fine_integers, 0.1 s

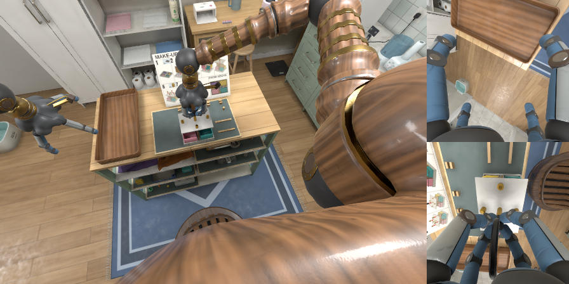R 590 -154 1070, 8 0 -100, -59 81 -4, 16, tips 0 -16 178, 18 0 179, 0 19 178, -18 0 178. L 665 352 1161, 40 3 -91, -52 -81 -26, 195, tips 0 110 179, 110 0 179, 0 -110 179, -110 0 179. Camera 63 -25 1735, 44 -19 -88, -40 -91 -1
58966,-15366,106966,-9520,29175,-321,1602,0,-1623,17798,1763,23,17851,-28,1938,17798,-1758,-36,17803,66472,35208,116085,-27948,8815,-5763,19540,0,10974,17884,10982,3,17879,0,-10975,17883,-10982,3,17879

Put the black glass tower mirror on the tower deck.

58975,-15420,106536,-9502,29174,-333,121,0,-162,16924,-515,15,16457,66,-263,16500,420,48,16498,66466,35193,116092,-27946,8817,-5768,19540,0,10974,17884,10982,3,17879,0,-10975,17883,-10983,3,17879
